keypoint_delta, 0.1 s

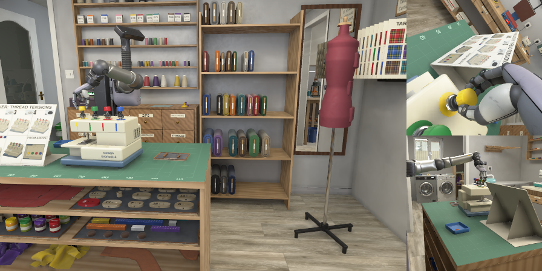R -556 129 1231, 1 100 -1, -100 1 3, 20, tips 11 24 104, 20 56 105, 5 55 105, -8 36 47. Base. Camera 388, 0 21 98, 100 0 0

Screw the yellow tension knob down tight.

R500500499483500496514500508t502504499i499498500m501498500r500500500 B500500500
